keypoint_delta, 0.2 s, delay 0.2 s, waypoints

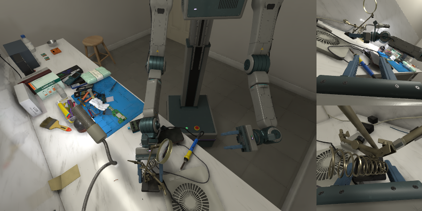R -52 650 202, 3 45 -89, -100 3 -2, 70. L 271 622 347, -99 -6 -14, -10 -43 89, 46. Camera 715, -3 74 67, 100 4 0

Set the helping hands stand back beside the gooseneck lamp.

R499498501491500499511499499 L490535535501486470500534510
